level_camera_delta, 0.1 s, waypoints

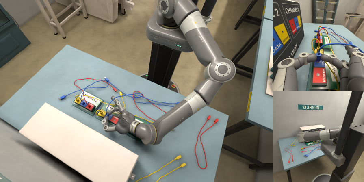R -152 769 275, -82 35 45, 48 -1 88, 10, tips 0 -17 158, 30 94 177, 0 16 161, -30 93 177. Base. Camera 839, 1 87 49, 100 -1 0

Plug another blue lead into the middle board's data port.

R500509500500500501490t500510495i500499500m500484492r500500500 B500500500
